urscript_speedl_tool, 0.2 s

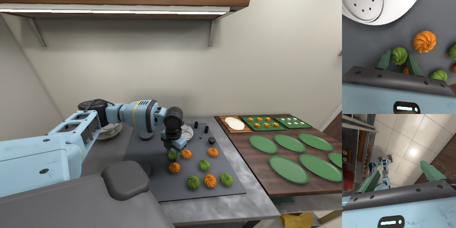R 399 160 -253, 0 100 0, 66 0 -75, 110. L 10 451 365, -1 100 0, 75 1 -66, 43. Base. Head 49 32. Camera 1313, 0 52 85, 100 0 0

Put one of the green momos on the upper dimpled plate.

speedl(in_tool([0.000, 0.000, 0.000, 0.00, 0.00, 0.00]), a=5) # right
rq_move(0) # right
speedl(in_tool([-0.001, -0.004, -0.062, 0.00, 0.00, 0.00]), a=5) # left
rq_move(156) # left
set_base([0.000, 0.000, 0.00])
set_head([0.00, 0.00])
